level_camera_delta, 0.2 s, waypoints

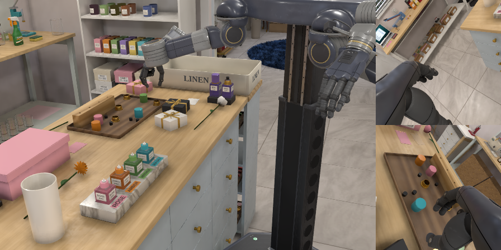R -175 590 1804, -2 100 0, -97 -2 -24, 42, tips 15 18 124, 24 75 125, 7 75 126, -10 40 66, -21 39 60. L 350 387 973, 0 100 0, 75 0 66, 96, tips 15 12 123, 21 -106 124, 4 -106 125, -13 -107 122, -28 -104 102. Base. Camera 737, -1 40 91, 100 3 0

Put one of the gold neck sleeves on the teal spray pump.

R501520562500482500499t500500500i500500500r500500499l500500500 L500499500 B500500500
